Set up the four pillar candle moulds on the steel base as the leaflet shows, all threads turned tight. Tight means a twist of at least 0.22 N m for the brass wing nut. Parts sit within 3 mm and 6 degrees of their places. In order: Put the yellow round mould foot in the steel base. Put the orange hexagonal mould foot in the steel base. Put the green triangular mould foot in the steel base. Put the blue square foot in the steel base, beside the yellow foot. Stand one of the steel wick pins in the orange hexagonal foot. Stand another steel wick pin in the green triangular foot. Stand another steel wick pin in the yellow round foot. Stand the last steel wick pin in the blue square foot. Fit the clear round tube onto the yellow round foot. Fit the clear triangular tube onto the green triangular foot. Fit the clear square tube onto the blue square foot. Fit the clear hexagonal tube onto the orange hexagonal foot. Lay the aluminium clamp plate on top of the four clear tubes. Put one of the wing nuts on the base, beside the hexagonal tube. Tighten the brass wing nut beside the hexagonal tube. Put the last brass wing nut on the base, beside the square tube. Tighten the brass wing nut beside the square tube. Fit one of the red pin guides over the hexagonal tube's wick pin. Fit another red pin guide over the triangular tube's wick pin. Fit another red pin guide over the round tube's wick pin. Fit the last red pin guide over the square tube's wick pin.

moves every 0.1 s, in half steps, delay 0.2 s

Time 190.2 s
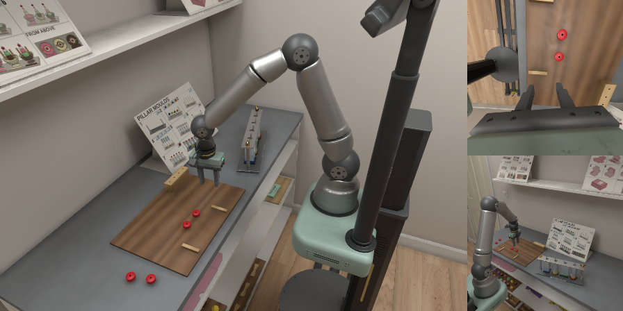C535 R468682460500600501402500522044e540569463

R454516422500462500500
R455516420500462502500e451528491
R456518422500462502500
R454518422500462500500
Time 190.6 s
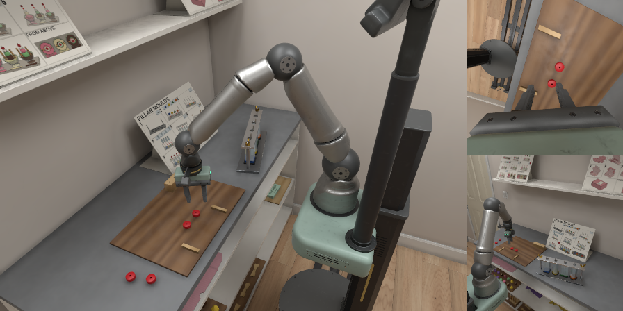C535 R457686441500600500401500489044e529574461

R454516420500460500500
R456516422500460500500
R456518422498462502500
R454520420498462502500
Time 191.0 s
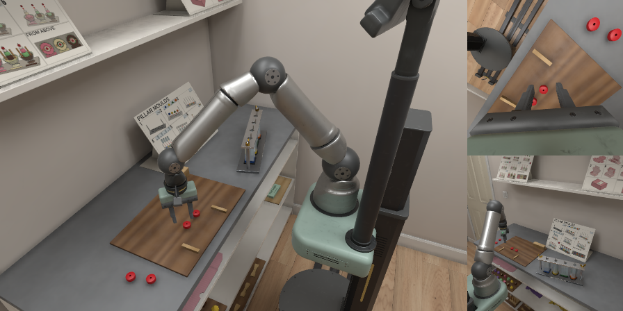C535 R448689426501600501407501463044e517582456

R456518422500462500500
R456520422500460500500
R453524418500464500500e450564463
R451530415500468502500
